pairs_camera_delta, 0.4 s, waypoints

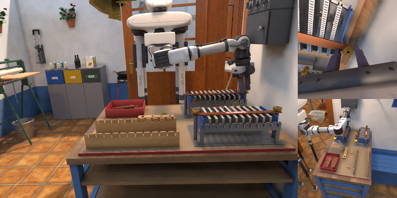R 473 -50 967, 22 94 27, 84 -32 44, 35. Base. Camera 391, -5 -96 -29

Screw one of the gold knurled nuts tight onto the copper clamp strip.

position x=+0 y=+0 z=+0 rotation rx=-7.1 ry=-30.9 rz=-8.6 grip=-35 | base forward=-1 left=+0 turn_left=+0.0
